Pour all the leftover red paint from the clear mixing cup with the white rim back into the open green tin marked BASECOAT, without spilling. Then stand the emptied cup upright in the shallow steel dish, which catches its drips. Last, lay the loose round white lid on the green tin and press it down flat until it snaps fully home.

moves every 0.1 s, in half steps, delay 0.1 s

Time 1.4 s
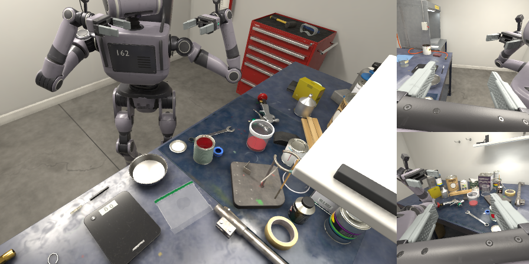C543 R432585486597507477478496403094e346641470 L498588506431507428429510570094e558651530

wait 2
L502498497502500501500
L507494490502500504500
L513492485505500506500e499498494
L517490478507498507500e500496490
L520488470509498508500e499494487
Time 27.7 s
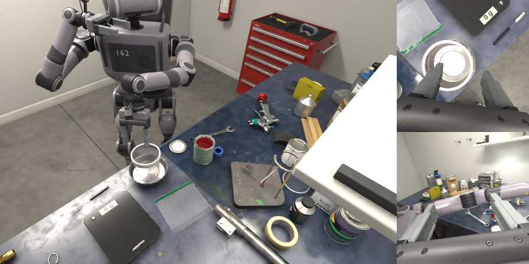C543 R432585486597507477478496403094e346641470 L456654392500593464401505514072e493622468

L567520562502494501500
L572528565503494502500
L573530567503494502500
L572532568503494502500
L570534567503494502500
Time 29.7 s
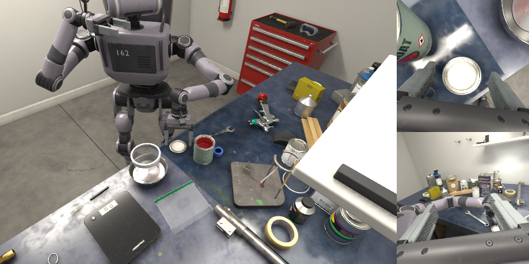C543 R432585486597507477478496403094e346641470 L490686425500595468400500500094e540646492

L496510502
L496510502
L499510502
L500512500
L501512498
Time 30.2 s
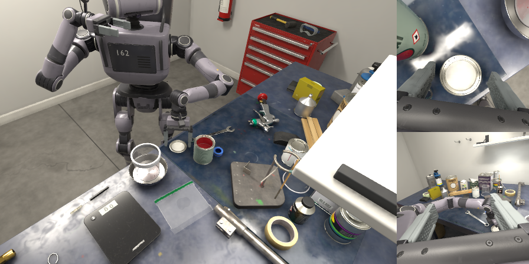C543 R432585486597507477478496403094e346641470 L490689425500595468400500500094e540647493

L500512500
L500510500
L500510500
L500510500
L500510500
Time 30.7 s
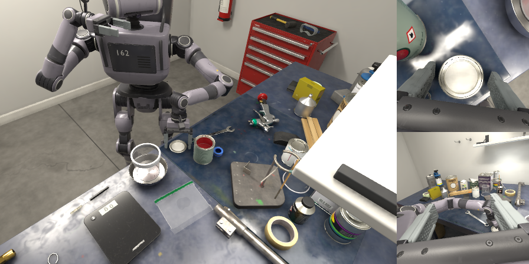C543 R432585486597507477478496403094e346641470 L490692425500595468400500500094e540648493

L500500500
hold
hold
hold
hold
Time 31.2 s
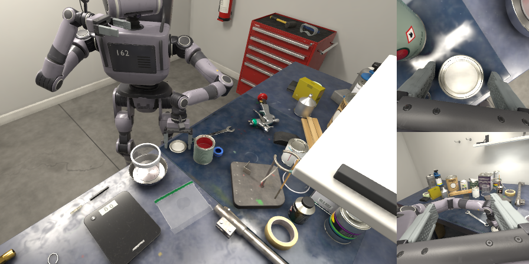C543 R432585486597507477478496403094e346641470 L490692425500595468400500500094e540648493

hold
hold
L500498500500498500460
L500498500500498500460
L501498498500500500460
